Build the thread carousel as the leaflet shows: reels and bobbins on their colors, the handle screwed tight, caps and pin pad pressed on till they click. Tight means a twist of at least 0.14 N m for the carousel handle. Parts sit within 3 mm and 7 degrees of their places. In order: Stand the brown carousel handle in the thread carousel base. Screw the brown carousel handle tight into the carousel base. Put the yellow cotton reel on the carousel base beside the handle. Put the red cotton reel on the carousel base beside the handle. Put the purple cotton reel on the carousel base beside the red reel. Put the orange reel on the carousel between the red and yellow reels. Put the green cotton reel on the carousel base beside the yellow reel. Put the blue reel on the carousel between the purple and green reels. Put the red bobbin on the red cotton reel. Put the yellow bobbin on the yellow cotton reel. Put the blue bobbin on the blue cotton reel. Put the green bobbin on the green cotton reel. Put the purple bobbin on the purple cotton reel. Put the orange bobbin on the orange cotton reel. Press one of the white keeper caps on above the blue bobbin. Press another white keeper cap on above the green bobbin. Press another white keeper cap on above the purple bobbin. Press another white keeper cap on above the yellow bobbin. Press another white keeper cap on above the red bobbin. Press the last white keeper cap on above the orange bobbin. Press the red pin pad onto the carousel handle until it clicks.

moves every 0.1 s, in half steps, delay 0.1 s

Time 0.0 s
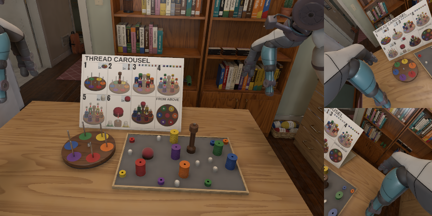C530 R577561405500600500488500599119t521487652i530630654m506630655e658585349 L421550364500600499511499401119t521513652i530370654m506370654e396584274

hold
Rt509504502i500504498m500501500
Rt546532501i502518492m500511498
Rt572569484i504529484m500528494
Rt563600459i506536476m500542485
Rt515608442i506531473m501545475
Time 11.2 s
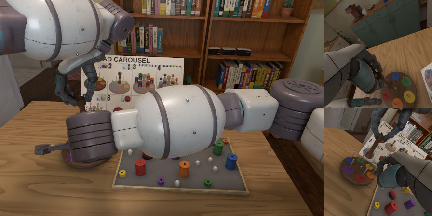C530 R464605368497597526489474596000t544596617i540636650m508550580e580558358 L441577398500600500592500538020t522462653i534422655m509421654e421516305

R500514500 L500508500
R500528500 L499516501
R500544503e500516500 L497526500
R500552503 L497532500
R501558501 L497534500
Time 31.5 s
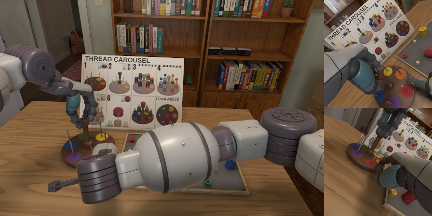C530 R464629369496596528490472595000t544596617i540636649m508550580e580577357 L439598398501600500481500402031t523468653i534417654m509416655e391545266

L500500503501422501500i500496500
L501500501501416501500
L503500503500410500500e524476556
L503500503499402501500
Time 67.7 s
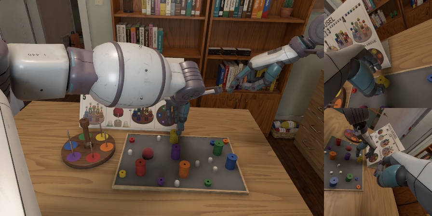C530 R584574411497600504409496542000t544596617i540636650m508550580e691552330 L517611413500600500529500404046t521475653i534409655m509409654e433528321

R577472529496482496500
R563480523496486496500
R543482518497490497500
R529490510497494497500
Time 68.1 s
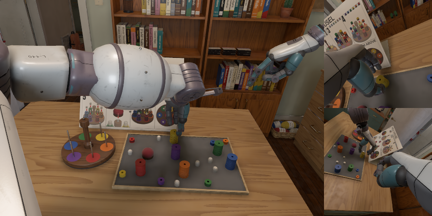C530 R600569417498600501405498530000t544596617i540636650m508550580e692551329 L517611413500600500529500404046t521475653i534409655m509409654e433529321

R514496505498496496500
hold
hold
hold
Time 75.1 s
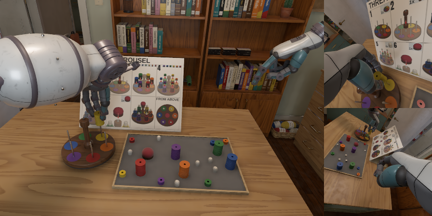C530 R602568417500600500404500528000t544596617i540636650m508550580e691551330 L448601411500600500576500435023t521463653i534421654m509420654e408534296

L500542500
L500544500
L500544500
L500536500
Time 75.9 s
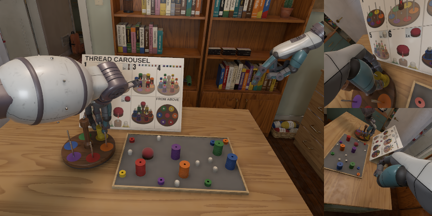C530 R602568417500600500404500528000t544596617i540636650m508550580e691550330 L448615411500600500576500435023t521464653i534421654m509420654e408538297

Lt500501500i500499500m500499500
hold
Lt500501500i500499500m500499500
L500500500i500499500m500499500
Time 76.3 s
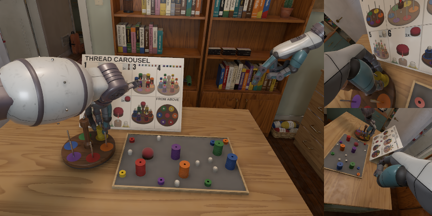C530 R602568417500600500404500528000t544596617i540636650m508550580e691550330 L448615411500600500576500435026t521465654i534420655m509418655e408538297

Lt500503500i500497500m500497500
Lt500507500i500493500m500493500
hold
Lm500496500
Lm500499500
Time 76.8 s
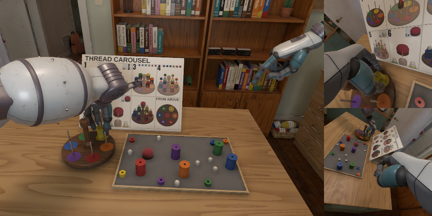C530 R602568417500600500404500528000t544596617i540636650m508550580e691550330 L448615411500600500576500435040t521472654i534412655m509411655e408538297

Lt501500500
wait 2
L500484500
L500468500t500501500i500499500e501482496
L501454499t500503500i500497500m500497500e501474493
L504452496
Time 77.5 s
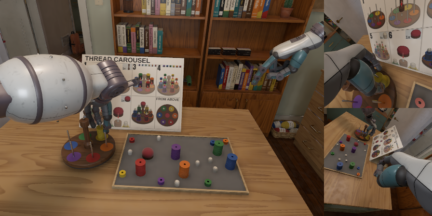C530 R602568417500600500404500528000t544596617i540636650m508550580e691551330 L448611411500600500576500435040t521473654i534412655m509411655e408536297

L511454488
L521464478500502500500
L537470463500506500500
L554476449499508501500e494482483
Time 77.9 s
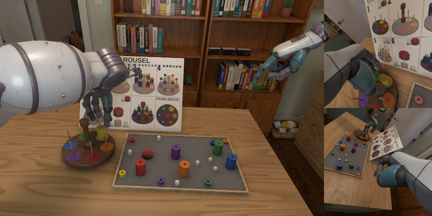C530 R602568417500600500404500528000t544596617i540636650m508550580e691551330 L450603409500600501576500435045t521475654i534409655m509409655e407533295

L570484434499510501500e494482483
L577492427499510499500e495490487
L580500424499510499500e495494490
L580506424499510499500e500496497
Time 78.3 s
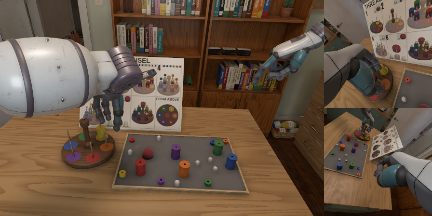C530 R602568417500600500404500528000t544596617i540636650m508550580e691551330 L466599395500600501571501429046t521475654i534409655m509409655e406530291

L580510424497512500500e501496501
L575514428497510500500e503496506
L567522437499508499500e509494511
L555530447499508499500
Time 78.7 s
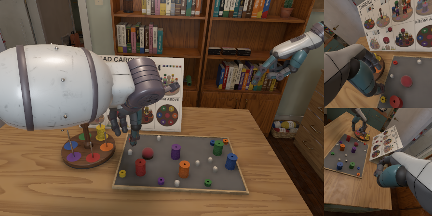C530 R602568417500600500404500528000t544596617i540636650m508550580e691551330 L481602380500600501565501424046t521475654i534409655m509409655e406529292

L538534462
L526538475497504500500
L514536488
L506528497
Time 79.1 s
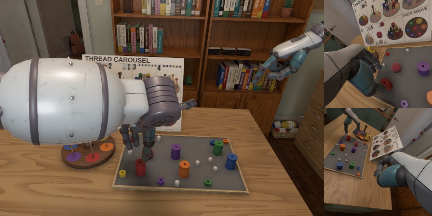C530 R602568417500600500404500528000t544596617i540636650m508550580e691551330 L489609372500600500562500422046t521475654i534409655m509409655e408532295

L500516500
L500506500
hold
hold
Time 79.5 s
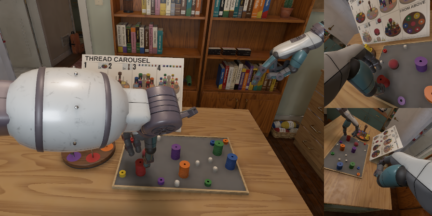C530 R602568417500600500404500528000t544596617i540636650m508550580e691551330 L489611372500600500562500422046t521475654i534409655m509409655e408533295

L500508500
L500516497
L500522497
L501520499e502504504
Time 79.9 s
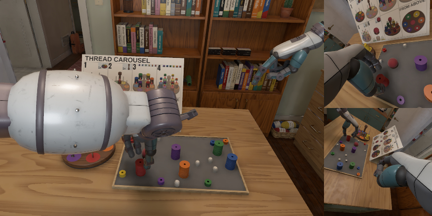C530 R602568417500600500404500528000t544596617i540636650m508550580e691551330 L489614372500600500562500422046t521475654i534409655m509409655e408534296

L500520500e500502503
L500516500t500496500i500502500m500502500
L500512500t500493500i500506500m500506500
L500508500t500490500i500509500m500509500
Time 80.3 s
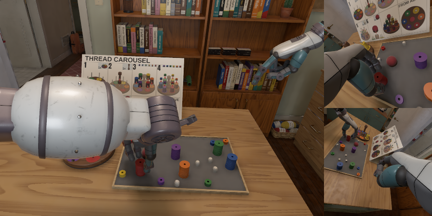C530 R602568417500600500404500528000t544596617i540636650m508550580e691551330 L489617372500600500562500422040t521472654i534411655m509411655e408535297

Lt500489500i500511500m500511500
Lt500488500i499511500m500511500
Lt500499500i499506500m500502500
Lt500497498i499501499m500503498
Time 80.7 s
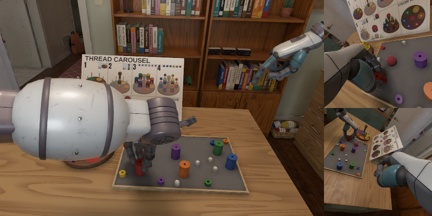C530 R602568417500600500404500528000t544596617i540636650m508550580e691551330 L489618372500600500562500422024t521465655i534421655m509419656e408535297

Lt501491497i499502498m500504497
Lt501488497i500503499
Lt501490498
Lm499505499
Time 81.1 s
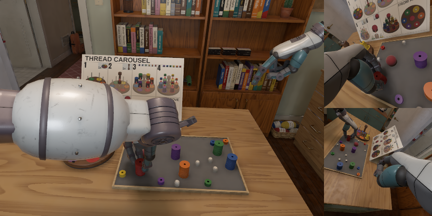C530 R602568417500600500404500528000t544596617i540636650m508550580e691551330 L489618372500600500562500422024t522464653i534421655m509419655e408535297

Li499504499
hold
hold
L500486500
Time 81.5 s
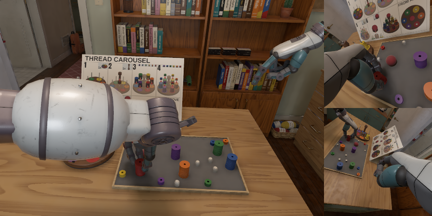C530 R602568417500600500404500528000t544596617i540636650m508550580e691551330 L489618372500600500562500422023t522464653i534421655m509419655e408535297

L497470500500498500500
L486454503500490500500
L473452508500482500500e500474489
L461452513500474500500
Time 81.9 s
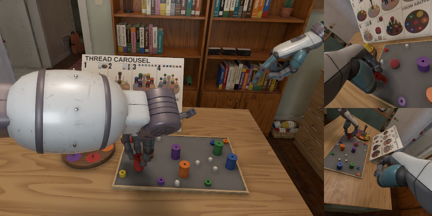C530 R602568417500600500404500528000t544596617i540636650m508550580e691551330 L486610373500600500567500426023t522464653i534421655m509419655e407532295

L452456516500468500500
L445460517500464500500t500490497i499504498
L443466517499464501500t500488497i499505498m500506497
L443472517499462501500e501488499
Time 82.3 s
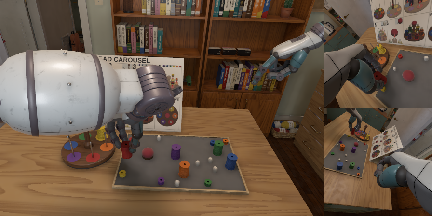C530 R602568417500600500404500528000t544596617i540636650m508550580e691551330 L476602376500600500583500444023t522464653i534421654m509419655e407530293

L444474519500462500500m500507497e504488501
L444474519500462500500e504490501
L443478517499462501500e504494504
L443480517500462503500e506494505
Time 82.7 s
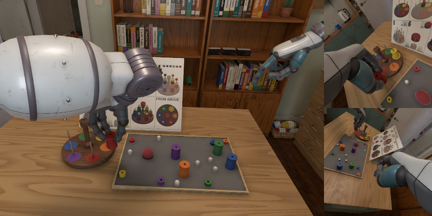C530 R602568417500600500404500528000t544596617i540636650m508550580e691551330 L464597379501600500595499469023t522464653i534421654m509419654e407528292

L444480519500464503500e506492505
L450482516499466501500
L454486514499470501500
L462492511499476501500
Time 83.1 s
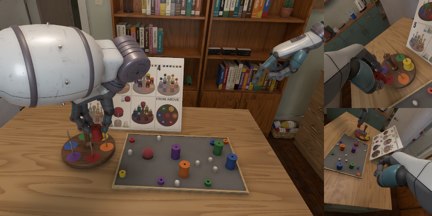C530 R602568417500600500404500528000t544596617i540636650m508550580e691551330 L453593383501600500600499493023t522464653i534421654m509419654e408527293

L469498509501480501500
L479502508501486501500
L486508506500490500500
L493514502
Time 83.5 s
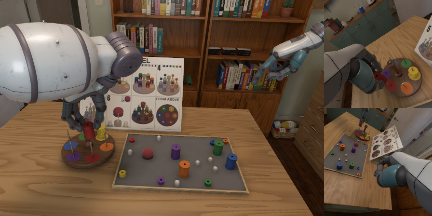C530 R602568417500600500404500528000t544596617i540636650m508550580e691551330 L448593384500600500600500504023t522464653i534421654m509419654e408528294

L497518500
L500514500t499488497m500506498
L500506500501500501500
hold
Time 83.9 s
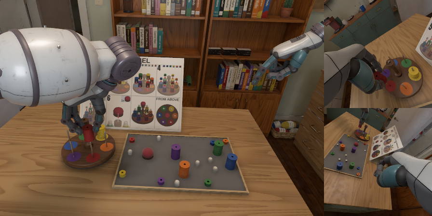C530 R602568417500600500404500528000t544596617i540636650m508550580e691551330 L448596384500600500600500504023t521464653i534421654m509419654e408529294

hold
L500504500
L503508500
L503512500e501498501
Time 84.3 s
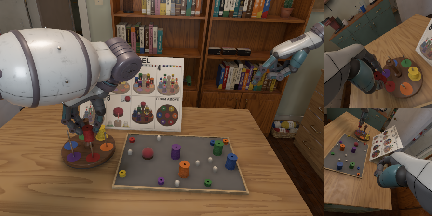C530 R602568417500600500404500528000t544596617i540636650m508550580e691551330 L448597384500600500600500505023t521463653i534421654m509419655e408530295

L503512500
L500512500
L500512500
hold
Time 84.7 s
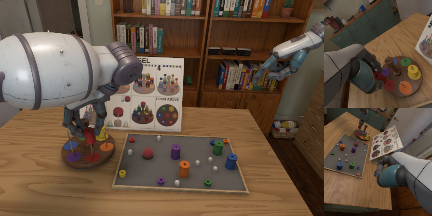C530 R602568417500600500404500528000t544596617i540636650m508550580e691551330 L448599384500600500600500504023t521463653i534421654m509419655e408530295

hold
hold
L500510500
L500524500
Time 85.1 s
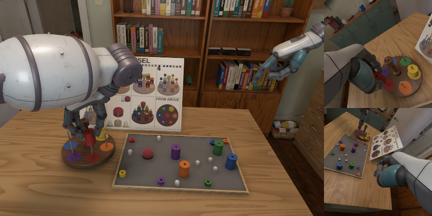C530 R602568417500600500404500528000t544596617i540636650m508550580e691551330 L448600384500600500600500504023t521463653i534421654m509419655e408531295

L500538500
L500544500
L500546500e500514506
L500542500e502512507
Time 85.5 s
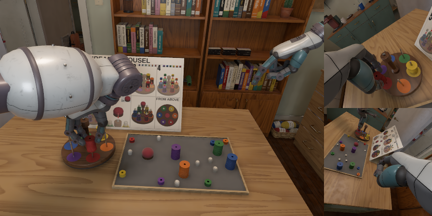C530 R602568417500600500404500528000t544596617i540636650m508550580e691551330 L448609384500600500600500505023t521463653i534421654m509419655e408534296

L500534500e500506503
L500526500e500508503
L500518500
L500510500t500491498i500504499m500505498
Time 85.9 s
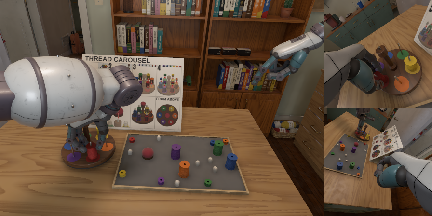C530 R602568417500600500404500528000t544596617i540636650m508550580e691551330 L448614384500600500600500505023t521463653i534421654m509419655e408535297

Lt500497500i500501500m500502500
Lt500501500i500499500m500499500
hold
Li500499500m500499500
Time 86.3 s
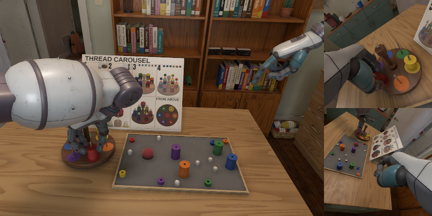C530 R602568417500600500404500528000t544596617i540636650m508550580e691551330 L448615384500600500600500505026t520465653i534420654m509417655e408536297

Lt500501500i500499500m500499500
Lt500503500i500496500m500497500
Lt500508500i500493500m500493500
Lt501507500m500495500
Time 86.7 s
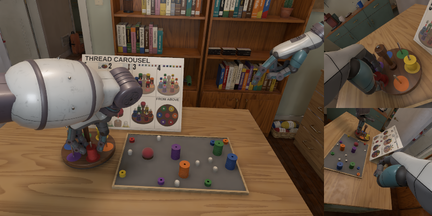C530 R602568417500600500404500528000t544596617i540636650m508550580e691551330 L448615384500600500600500504033t520468653i534416654m509414655e408536297

Lt501504500i500496500m500498500
hold
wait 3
L500484500
L501468501i500499500m500499500
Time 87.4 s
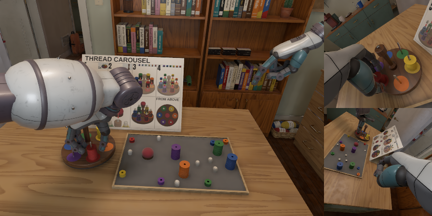C530 R602568417500600500404500528000t544596617i540636650m508550580e691551330 L448615384500600500600500504040t521473653i534413654m509412655e408536297

L507448501500502500500t500503500i500496500m500497500
L516442501500506500500e504472496
L531442502500512500500
L547450503499518501500
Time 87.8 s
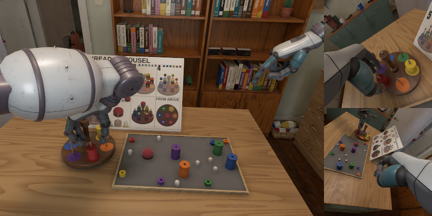C530 R602568417500600500404500528000t544596617i540636650m508550580e691551330 L450604385500600501600500502045t521475653i534409654m509409655e409531296

L568462506499526501500
L584472510500532500500e526476525
L595484510499536499500e529480530
L601492509499538499500e532482533
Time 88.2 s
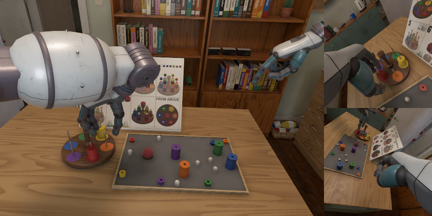C530 R602568417500600500404500528000t544596617i540636650m508550580e691551330 L465597386499600500598501482046t521475653i534409654m509409655e414527301

L602502511500540500500e532490536
L601508509501540499500e532490533
L601512509501540499500
L599514511500538497500
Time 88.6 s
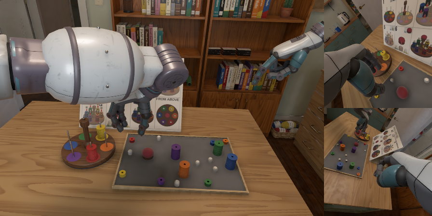C530 R602568417500600500404500528000t544596617i540636650m508550580e691551330 L486597388499600500590501456046t521475653i534409654m509409655e421524309

L599518511499538499500e539500540
L598522510501538499500e541500538
L589526507501534499500e538506536
L577532506500530497500e529512530
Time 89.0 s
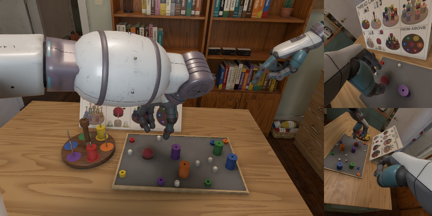C530 R602568417500600500404500528000t544596617i540636650m508550580e691550330 L504600390499600500576501436046t521475653i534409654m509409655e428524315

L555536508500522497500
L538538506501516499500
L517536502
L506528500
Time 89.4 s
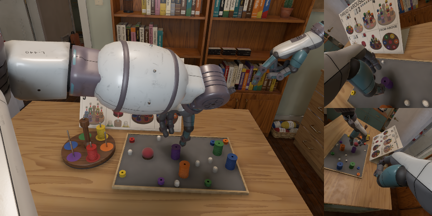C530 R602568417500600500404500528000t544596617i540636650m508550580e691550330 L517609391499600500564500423046t521475653i534409654m509409655e434528322

L500516500
hold
hold
hold
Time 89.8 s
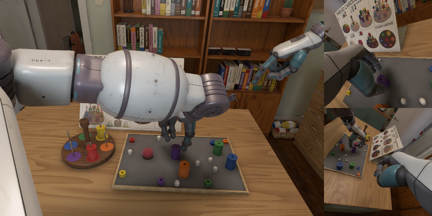C530 R602568417500600500404500528000t544596617i540636650m508550580e691550330 L517611391500600500564500423046t521475653i534409654m509409655e434530322

L500506500
L500516500
L500522497
L500522497e500508503
L500520500e499504501
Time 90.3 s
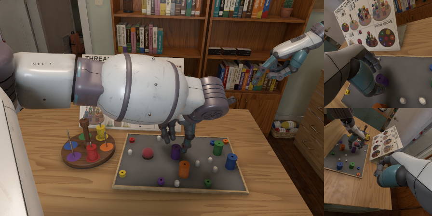C530 R602568417500600500404500528000t544596617i540636650m508550580e691550330 L517615391500600500564500423046t521475653i534409654m509409655e434531322

L500516500t500497500i500501500m500503500e503502503
L500512500t500493500i500505500m500506500
L500506500t500490500i500508500m500509500
L500504500t500489500i500511500m500511500
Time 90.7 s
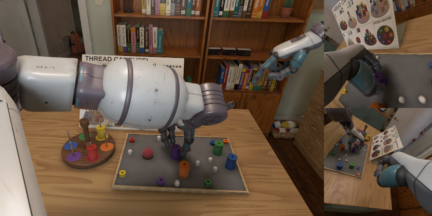C530 R602568417500600500404500528000t544596617i540636650m508550580e691551330 L517617391500600500564500423041t521473653i534410654m509412655e434532323

Lt500489500i500511500m500511500
Lt500496500i500505500m500506499
Lt500499500i500501500m500503499
Lt501494498i499501499m500504498
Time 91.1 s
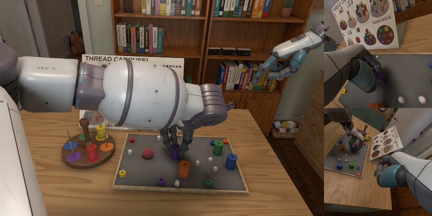C530 R602568417500600500404500528000t544596617i540636650m508550580e691550330 L517618391500600500564500423024t521465654i534421655m509421656e434532323

Lt501489497i499503499m500506498
Lt501486496i499505499m500507497
hold
hold
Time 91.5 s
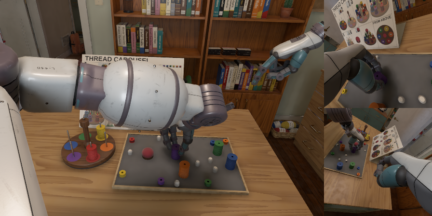C530 R602568417500600500404500528000t544596617i540636650m508550580e691551330 L517618391500600500564500423023t522464653i534421655m509421655e434532323

hold
L499486501
L494472500
L482462499500498500500
